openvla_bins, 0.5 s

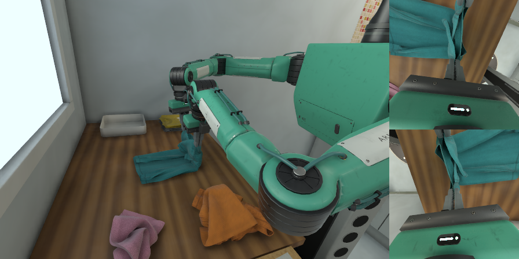R -41 -10 787, 5 92 38, -90 21 -39, 4. L 12 49 691, -8 79 61, 92 -18 36, 3. Base. Camera 1227, 8 -91 -41

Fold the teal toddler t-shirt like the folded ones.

83 140 111 133 131 119 3 89 139 113 133 132 120 4 128 128 128
